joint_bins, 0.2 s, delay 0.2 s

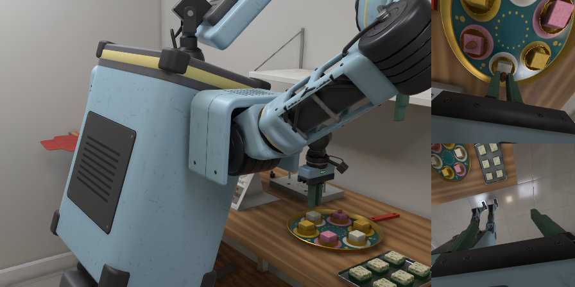R joints 16 121 40 121 -44 100 -133, 290 -320 442, 0 0 -100, 0 -100 0, 110. L joints 97 11 -92 68 81 -82 -33, 555 47 65, 0 0 -100, -100 0 0, 14. Torso joints 469. Base. Camera -470 -876 603, 56 79 -25, 82 -57 2

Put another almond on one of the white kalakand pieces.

128 128 128 128 128 128 128 255 126 127 127 125 127 130 127 29 128 128 128 128
